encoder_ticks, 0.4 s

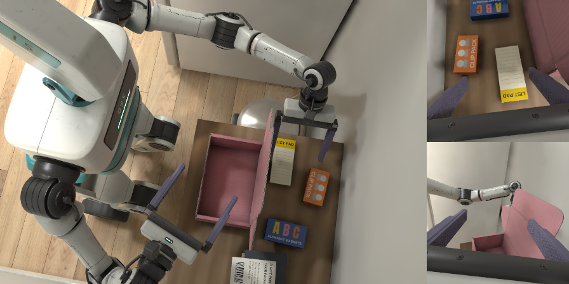R joints 24 28 19 131 -77 87 -18, 384 -134 272, 31 94 -16, 95 -32 -1, 128. L joints 65 15 -40 64 -107 93 -51, 597 51 50, 4 -55 -84, -100 -8 0, 128. Torso joints 234. Base. Camera 432 -291 1262, -6 25 -97, 97 24 1
2325,2368,2263,3541,1167,3035,1848,128,2786,2224,1598,2775,836,3105,1465,128,234,0,0,2048

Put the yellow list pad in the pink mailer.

2325,2368,2263,3541,1167,3035,1848,128,2763,2228,1592,2791,833,3088,1464,128,234,0,0,2048
